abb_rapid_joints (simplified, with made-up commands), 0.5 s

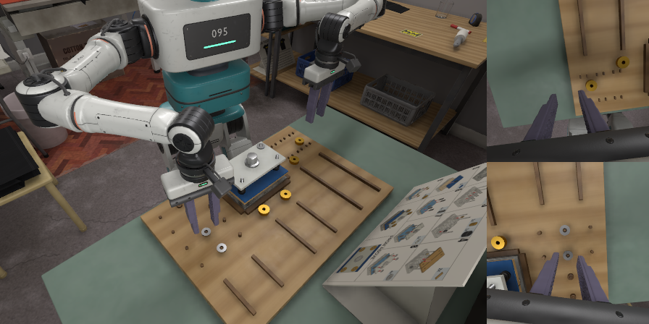R joints 93 42 -90 86 -88 92 -134, 525 -243 69, 0 0 -100, -5 -100 0, 36. L joints 105 56 -95 125 -79 91 -99, 359 212 103, 0 0 -100, 20 -98 0, 42. Torso joints 331. Base. Camera 890 -369 619, -62 38 -69, 51 86 1
T_ROB_R: MoveAbsJ [92.6,42.4,-89.9,85.8,-88.2,91.8,-133.7], v10, fine, tool0;
T_ROB_R: g_MoveTo 35.8;
T_ROB_L: MoveAbsJ [104.9,55.6,-95.1,125.4,-79.1,91.0,-98.7], v10, fine, tool0;
T_ROB_L: g_MoveTo 42.0;
Set_torso [331.0];
Set_base [0.0,0.0,0.0];

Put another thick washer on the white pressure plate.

T_ROB_R: MoveAbsJ [90.3,42.5,-90.6,86.0,-89.8,89.3,-133.5], v50, fine, tool0;
